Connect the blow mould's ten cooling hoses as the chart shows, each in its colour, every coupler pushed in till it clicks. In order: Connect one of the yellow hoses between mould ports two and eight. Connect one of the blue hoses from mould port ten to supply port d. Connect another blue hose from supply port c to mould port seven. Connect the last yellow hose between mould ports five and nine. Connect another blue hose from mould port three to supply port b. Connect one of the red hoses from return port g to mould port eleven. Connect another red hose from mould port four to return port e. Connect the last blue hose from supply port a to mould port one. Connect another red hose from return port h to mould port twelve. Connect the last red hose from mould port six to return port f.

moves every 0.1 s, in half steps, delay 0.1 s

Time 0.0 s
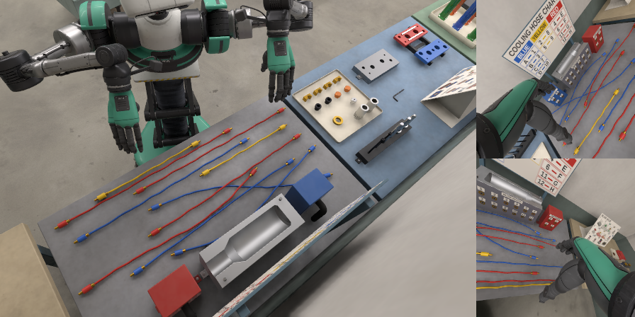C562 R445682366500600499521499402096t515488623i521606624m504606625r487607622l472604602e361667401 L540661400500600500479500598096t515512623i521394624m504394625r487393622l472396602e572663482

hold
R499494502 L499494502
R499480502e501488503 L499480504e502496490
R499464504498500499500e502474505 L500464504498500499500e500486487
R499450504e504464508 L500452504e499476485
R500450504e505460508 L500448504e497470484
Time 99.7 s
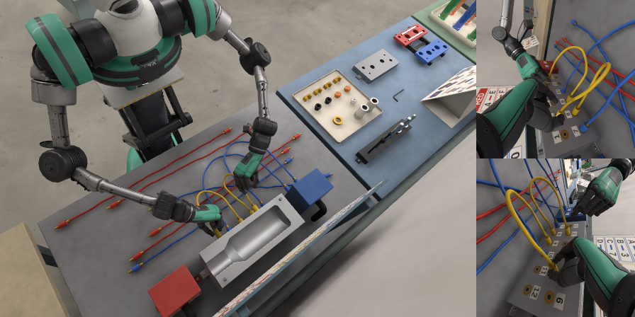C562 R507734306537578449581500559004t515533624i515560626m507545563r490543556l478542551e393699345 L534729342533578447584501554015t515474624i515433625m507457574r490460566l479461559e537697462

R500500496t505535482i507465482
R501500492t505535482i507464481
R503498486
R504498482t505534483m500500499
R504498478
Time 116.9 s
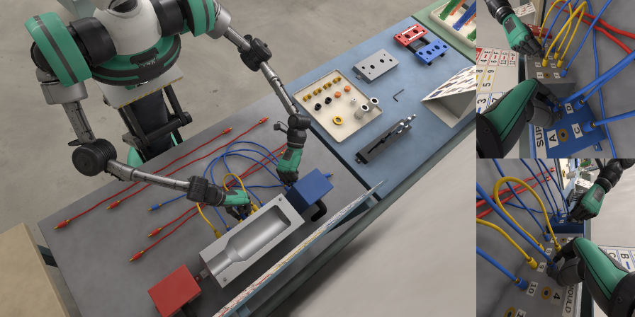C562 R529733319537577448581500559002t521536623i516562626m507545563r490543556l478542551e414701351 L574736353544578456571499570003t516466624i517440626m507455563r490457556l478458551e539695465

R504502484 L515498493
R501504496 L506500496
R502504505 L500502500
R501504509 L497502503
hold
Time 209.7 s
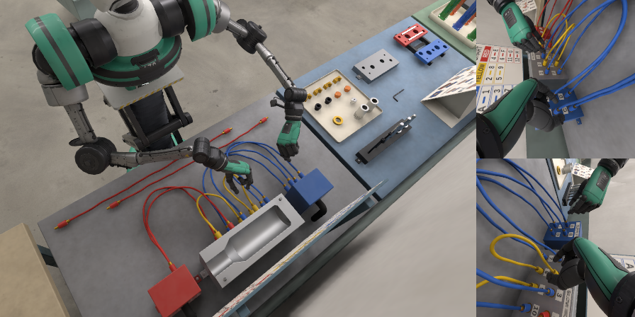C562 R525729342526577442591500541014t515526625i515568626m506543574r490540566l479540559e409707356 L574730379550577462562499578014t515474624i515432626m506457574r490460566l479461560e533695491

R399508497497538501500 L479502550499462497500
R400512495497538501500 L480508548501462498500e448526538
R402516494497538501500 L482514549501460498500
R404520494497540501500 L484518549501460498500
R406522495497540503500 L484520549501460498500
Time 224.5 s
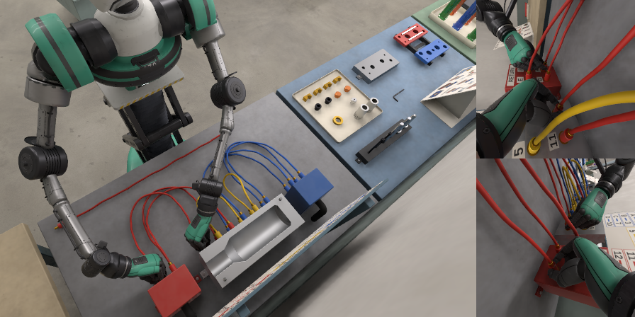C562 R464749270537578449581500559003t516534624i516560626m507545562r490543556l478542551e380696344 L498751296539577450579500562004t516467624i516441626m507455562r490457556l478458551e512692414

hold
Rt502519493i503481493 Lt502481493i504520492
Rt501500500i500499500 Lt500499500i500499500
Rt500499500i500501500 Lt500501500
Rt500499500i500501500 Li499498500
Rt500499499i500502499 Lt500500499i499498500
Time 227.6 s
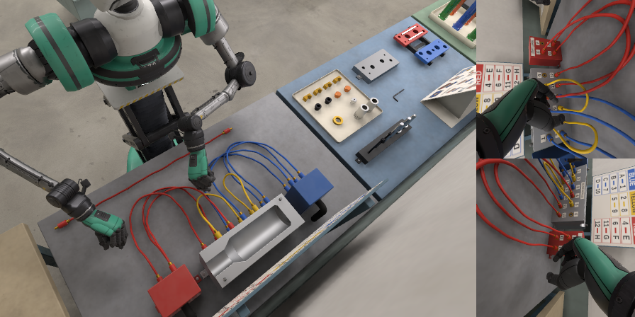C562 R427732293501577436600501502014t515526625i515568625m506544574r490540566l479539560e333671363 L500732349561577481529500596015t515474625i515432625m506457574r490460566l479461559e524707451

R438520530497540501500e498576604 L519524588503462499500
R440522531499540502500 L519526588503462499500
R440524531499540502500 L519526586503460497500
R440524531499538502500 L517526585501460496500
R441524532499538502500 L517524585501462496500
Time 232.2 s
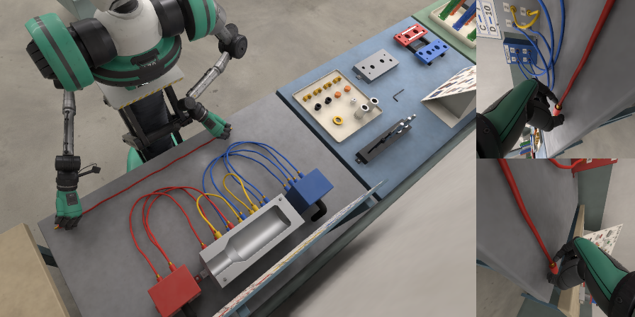C562 R376761317447574460560500420014t514527625i515568625m506544574r490540566l479539560e369709436 L513761419554574540441500581015t514474625i515432625m506457574r490460566l479461559e517708492

Rt501505500i500495500 Lt501494500i500505500
R499502502t500505500i500493500e486496497 Li501506500
Rt500505500e481494495 Lt501494500i501506500
Rt501505500i501493500 Lt501494500i501507500
Rt500505500i501492500 Lt501495500i501507500
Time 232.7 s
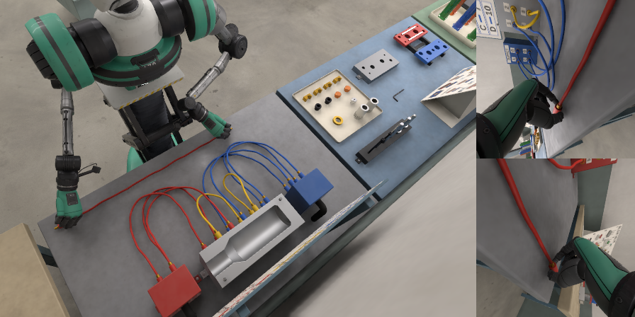C562 R376761317447574460560500420007t515532625i515563626m506544574r490540566l479539560e367708435 L513761419554574539441500581006t515468625i515436626m506457574r490460566l479461559e517708492

Rt500503499i501493498 Lt500498499i500504499
Rt501510496i502487495m500500498r500501498l500500498 Lt501492497i502510496m500500499r500500499
Rt502517494i503482492m500500497r500500497 Lt502486495i503516494m500500497r500500497l500500497
R498502499t502519493i503481492l501500497 L499500502t502481493i503520492l501500497
R499496502i503481493m500500497r500500497l501501497e484496496 L499494502i503519493m500500497r500500497
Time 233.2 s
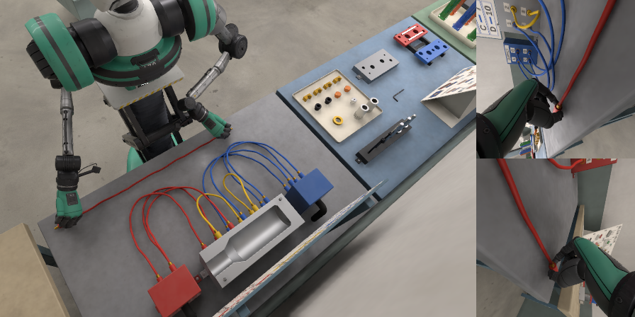C562 R376761317447574460560500420004t515533624i515560626m506544572r490540564l479539558e367708435 L513761419554574539441500581004t515466624i515439626m506456573r490460564l478461558e517708492

R499486502i503482494m500500497r500500497e476492495 L499484502t502485495i503516495m500500497r500500497l501499498
R502470501500498500500t502515495i503485495m500500497r500500497l500500498e464486493 L499466497t501490497i502511497m500500497l501499498
R503456499500496500500t502510497i502489496m500500497r500500497l500500498e453480489 L498454495502502501500t501492498i502509498m500500497r500500497l500500498
R505454493500492500500t501508498i501491497m500500497l500500498e445476482 L500452489509510503500m500500497r500499497l500500498
R509456488500484500500m500500497r500501497l500501498e444476477 L499454478517516506500i501510497m500500497l500500498
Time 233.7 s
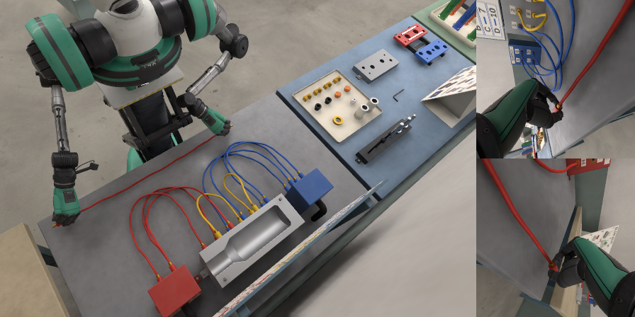C562 R376754317447574459562500421005t515533624i516560626m506544568r490540560l479540554e360705434 L513754419554574540442498582004t515466624i516438626m506456568r490460560l479460554e518708492

R511462483501478498500m500500497l500501498 L500458472523520508500m500500497r500499498l500499498
R511466481503474499500m500500497 L499464468526524510500
R514466480502472501500r499501499l500501499 L500464466527526512500i501509497m500499498r500499499l500499499
R514464480500472500500 L498466465527528512500
R514464480500472500500 L500466466527528512500e515500452
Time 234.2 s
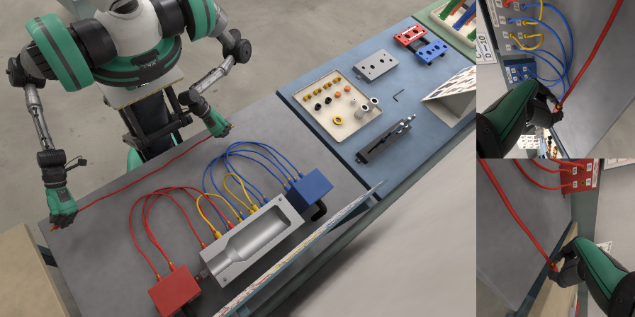C562 R380744312457575449577501436005t515532624i515560626m506544564r490541557l478541552e343697425 L513744411556570544461475589004t515467625i515439626m506456565r490459557l478459552e521709484

R512466479500472500500m500501499r500502499 L500466466526526510500m500500499r499499499
R515468478501472498500e452450452 L499466463522526510500t501489497i502511497
R518468475501472498500e464462453 L498466459517526511500t500491497i501509497
R528468470500472500500e478480451 L497468450506528507500
R536470466500472500500e488494446 L496470441492528505500t500490497i501510497
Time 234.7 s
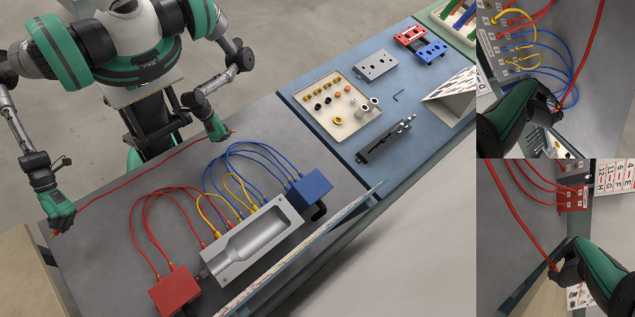C562 R385735305472575440591500458006t515532624i515560626m507545563r490543556l478541551e330685413 L513735401561567544487455588004t515466624i515439626m506455563r490458557l478459552e524709471

R542472462501470498500e494502442 L495470432479528505500t501489497i502512497r500499499
R544474461501470498500e499506440 L495470428475528506500t501487496i502514496l500499499
R547472460500470500500t501510497e501504434 L495470426471528504500t501485496i503516495m500500499
R547472460500470500500t501512497i502489497e495486426 L495472426471528504500t501484495i503517494
R547474460500470500500t501514496i502487496 L497474427471528504500t501482494i503519493
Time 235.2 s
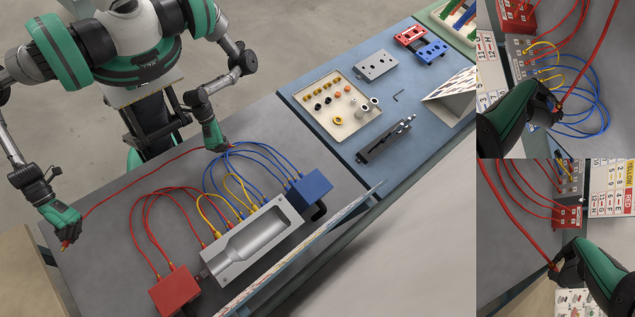C562 R397728295489575434599500483005t515532624i515560626m507545563r490543556l478541551e329686398 L512727381566574514512472595004t515466624i516439626m506455563r490457556l478458551e527707465

R547474460501470498500t502515495i503485495 L497472427471530504500
R549476460501470498500t501513496i502486495l500500499 L495474426471530504500
R550478463500472500500t501511497i502488496 L492476423473528505500
R560484471500472500500t501509498i501490497 L484486417479528505500
R571494481501470498500t501511497i502488496 L474494409486530503500
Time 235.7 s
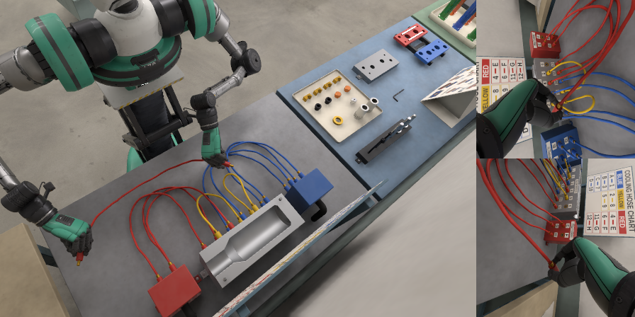C562 R411721285506575434600501510005t515533624i516561626m507545563r490543556l478541551e329677376 L510721360562575479537495593004t515466624i515439626m506455562r490457556l478458551e529705463

R581502489501470498500t501513496i502487496 L463504403493530502500
R584508497501470498500t501515495i502485495 L458508401496530500500
R571508498500476500500t502517494i503483494 L461508415497524501500
R552506498500482500500t502518494i503481493e525476456 L470506436499520502500
R540506500501486498500e525528479 L475504446499516502500
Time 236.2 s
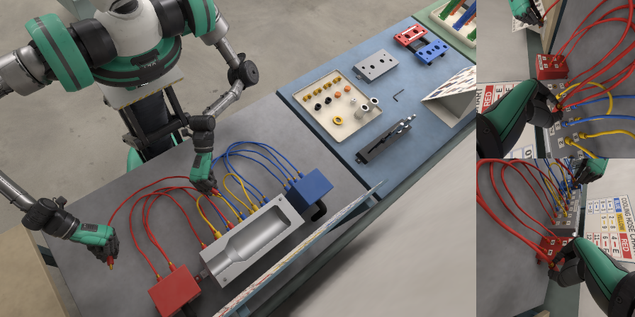C562 R431722282522575437594501533004t515534624i516561626m507545563r490543556l478541551e336665356 L501722335555575462558499582004t515466624i515439626m506455562r490457556l478458551e527704447

R548506503501484498500e531572492 L475506446497516501500
R565510498501478498500e551596489 L469510429497522501500
R580514491500474500500e572594480 L465516410499526502500
R582526481500474500500e587578472 L473532405499526502500
R574534472500476500500 L489546415499524502500
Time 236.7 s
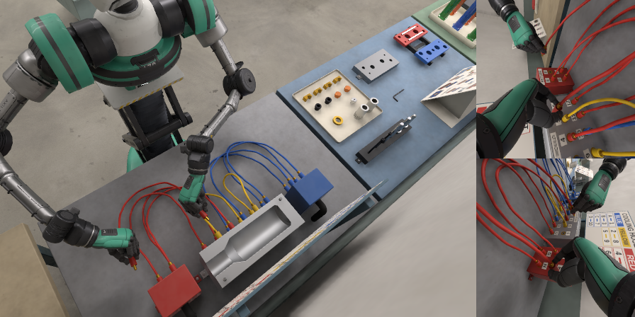C562 R448725282534575443586500551004t515533624i515560626m507545563r490543556l478541551e348681351 L493725316546575452572500569004t514466624i515439626m506455562r490457556l478458551e523701433

R558538470501482498500 L503550435499518502500
R539538474498488499500 L508546454497512501500
R521528482 L509534476
R508516490 L506522489
R501506496t502515495i503484495 L501510496500502500500t503485495i503516494
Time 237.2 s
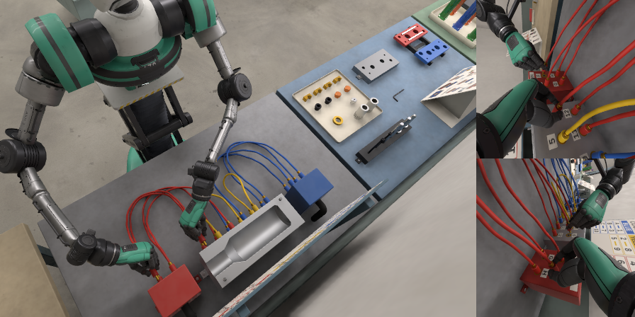C562 R460734275541574447579500561004t515533624i515560626m507545563r490543556l478541551e367692346 L494736302540575447580500561004t514466624i515439626m506455562r490457556l478458551e518696422

Rt502510497i502489497 Lt502490497i502511497
Rt501508498i501491498 Lt502492497i501509497
Ri501491497
hold
Rl500500501 Lm500500501
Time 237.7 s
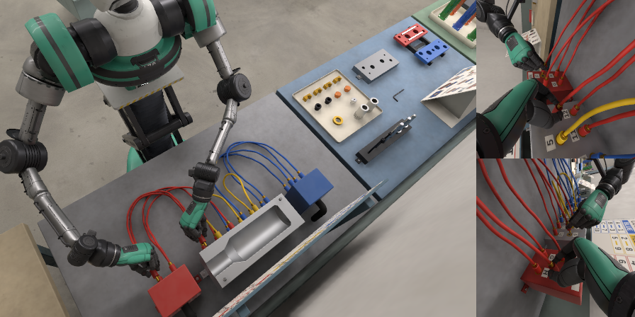C562 R460735275540574447580500560005t515533625i515561626m507545563r490543556l478541551e367693346 L494737302540575447580500560005t515467624i515439626m506455562r490457556l478458551e517695422

hold
R503500499504500501500 L503500499501498503500
R506500496505502504500 L505500493505498504500
R507500492507504505500 L506502489505498504500
R509500488505504504500 L507500488505498504500
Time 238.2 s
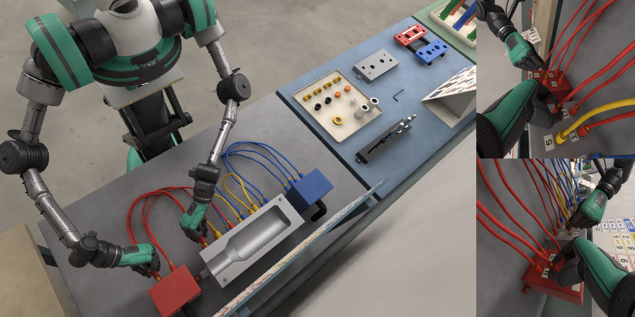C562 R461735275539576448580500560005t515532625i516560626m507545563r490543556l478541551e369692345 L494737301539576448580500561005t515467624i515439626m507455563r490457556l478458551e517695421

R509498488 L507500488
R507496492502500501500 L506496489
R505494493 L507494494
R504492495 L504492495
hold
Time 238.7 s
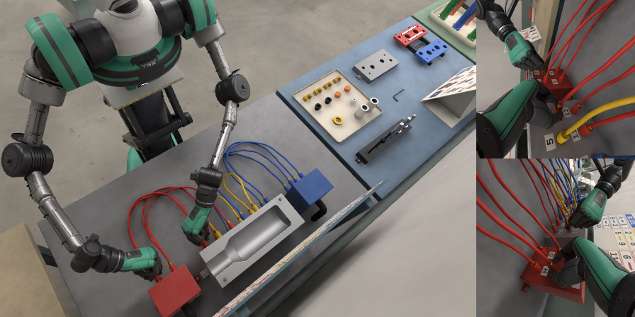C562 R462735272537578450581500559005t515532625i516560626m507545563r490543556l478541551e373692343 L496737299538578450579501561005t515467624i515439625m507455563r490457556l478458551e516693418

Rt501511496i501490497 Lt501489497i502510497
Rt502513496i502488496l501500500 Lt501487496i502512496
Rt502515495i502486495 Lt501485496i502514496m500500499
Rt502517494i503484494 Lt501483495i502516495
Rt502527489i504475489m500500501 Lt502473489i504526489m500500501r500500501l501501501
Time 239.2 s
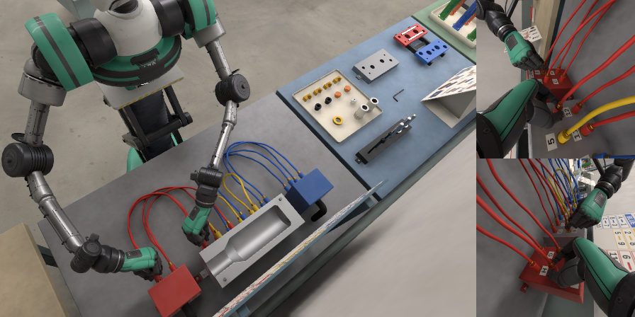C562 R462734272537578450581500559005t516533624i516560626m507545563r490543556l478541551e373692343 L496736299538578450579501561004t516466624i516439626m507455563r490457556l478458551e516693418

R501498496t504535483i506467483 L503500497t504465483i507534482m500500501
R504498495t503532486i505470485m500499500 L508500496i506535482
R508498490t503527489i504473488m500500499 L511498493t504465483i505535481m500500499r500500499l500500499
R510498485t503530487i505470486 L519498490
R511498481t504533484i507467483 L525500486
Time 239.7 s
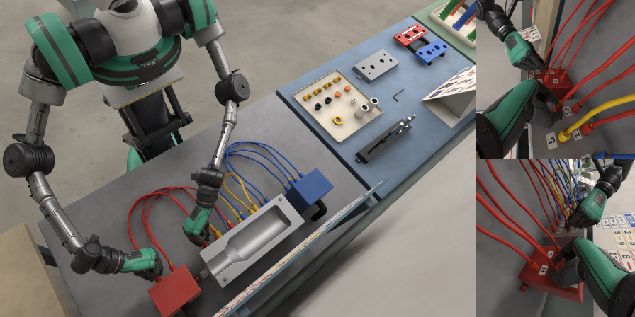C562 R463734271537578450581500559004t516534624i516560626m507545563r490543556l478541551e374692342 L497736298538578450579501561003t515465624i516440626m507455563r490457556l478459551e516692417

R510496478t504535483i507466482 L529500485
R511496476t503535483 L533498485
R513498475t502534483 L534500483
R513498475i506464481 L534500483
R512498474 L532502482
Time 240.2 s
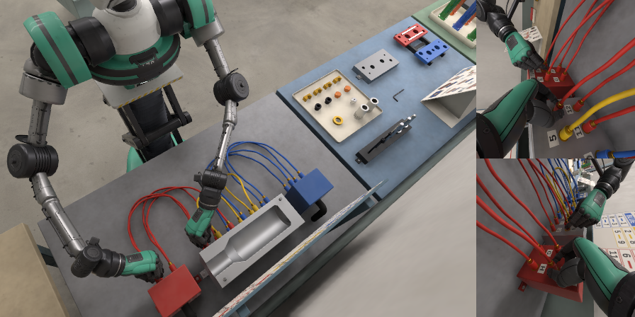C562 R464734270537579451580499560003t518535624i516560626m507545563r490543556l478541551e378691341 L498736297537578450580501560002t519464624i516438626m507455563r490457556l478459551e515691416

hold
R505498487 L520502492
R502500494 L508504496
R499502502 L498504499
R499502508 L491504501
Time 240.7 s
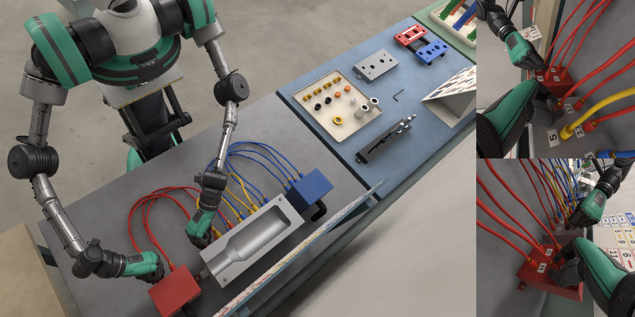C562 R464734269537578450580500560003t518535624i517560626m507545563r490543556l478541551e378691341 L499736297538578450579501561002t519463624i516438626m507455563r490457556l478459551e515691416

R499502508 L490502503
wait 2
Rt502525490i504474489 Lt502475490i505527489
Rt501507498i501492498 Lt500493498i501508498
Rt500499500i500501500 Lt500501500i500499500
Rt500499500 Li500498500
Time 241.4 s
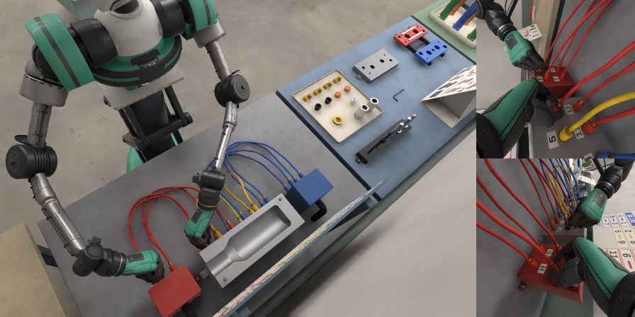C562 R464734270537578449581500559004t517534624i516561626m507545563r490543556l478541551e375692342 L498736297538578450579501562003t517465624i515438626m507455562r490457556l478459551e515691416

Rt500499500i500501500 Lt501501500i500498500
Rt501499499i500502499 Lt501501499i500497500
Rt500495499i499506499m500500502r500499502l500499501 Lt500505499i499494499m500500502r500501502l500501501
Rt499489499i499510499m500499505r500498503 Lt499511499i500491499m500501505r500501504l500501503
Rt498491500m500497506r500497504l501498505 L500500500t498512500i500494500m500501508l501502506
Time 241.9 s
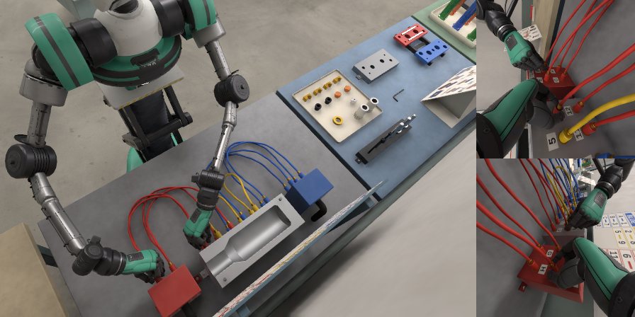C562 R464734271537578450581500559010t517530624i516564625m507545563r490543557l478541551e375692342 L497736297538578450579501561010t517470624i515434626m507455563r490458556l478459551e515692416

Rt499495501m500498508r500499505l501499504 Lt498507500m500501507r500501506
R499498502i500501500m500500506 L499498502t499501500m500500506l501500502
R496494505m500501505r500500504l500500502 L496494505m500500504r500500503l500500502
R491488512r500500502 L493490512r500500502
R483480522r500500502l500500502 L485480524r500500502l501501503
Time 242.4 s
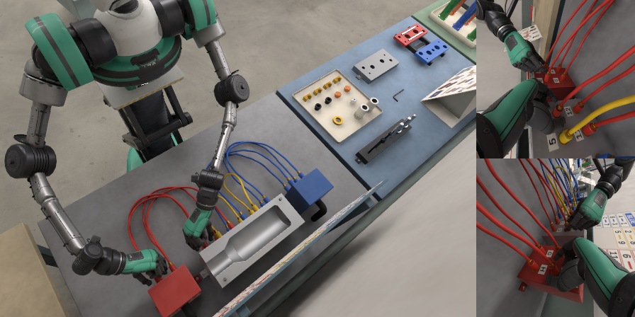C562 R464734271537578450581500559021t515521624i515572625m507543573r490541563l479539556e374692342 L497736297538578450579501561022t515479624i515428626m507457573r490459563l478460556e515692417

R476472531r500500502 L479472535l500500502
R463466542l500500502 L474464548r500500502l501500502
R453462547e425470519 L470458557l500500501
R443460551 L468454569
R436460553 L470452574
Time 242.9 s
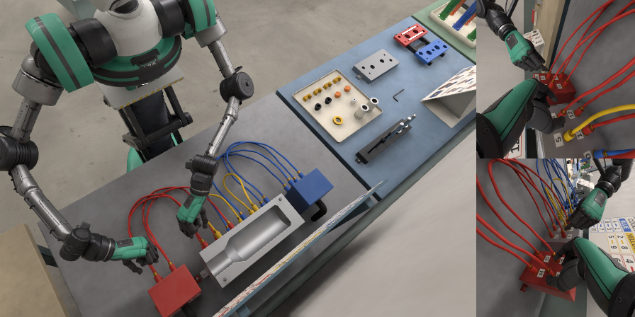C562 R456727279537578449581500559021t515522625i515572625m507543574r490541566l478539559e361688346 L491729307538578450579501561021t515478624i515428626m507457574r490459566l479461560e520695424

R436462551 L473456573
R445466546 L476460566
R460476534 L482470549
R475484521 L489482530
R488492508 L495492513
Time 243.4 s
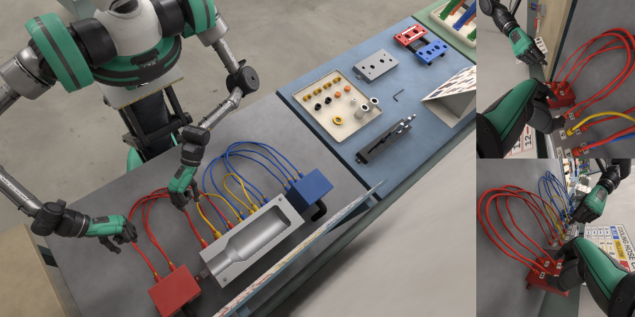C562 R441718292537578449581500559021t515522625i515572625m507543574r490541566l478539559e341672352 L484718324538577449579501561021t515478624i515428626m507457574r490459566l478461560e525698433

hold
hold
hold
hold
L500500500
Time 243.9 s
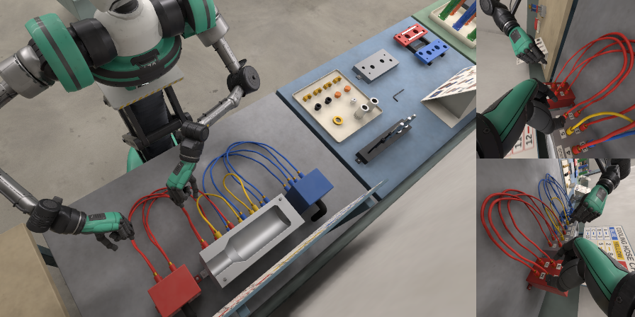C562 R439717292537578449581500559021t515522625i515572625m507543574r490541566l478539559e340670353 L483717326538578450579501561021t515478624i515428626m507457574r490459566l478461560e526698434

hold
hold
hold
hold
hold
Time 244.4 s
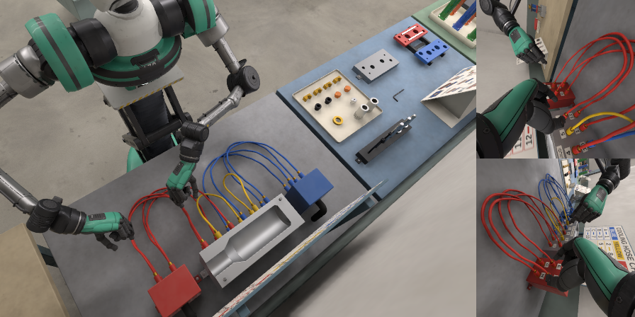C562 R439717293537578449581500559021t515522625i515572625m507543574r490541566l478539559e340670353 L483717326538578450579501561021t515478624i515428626m507457574r490459566l478461560e526698434

done
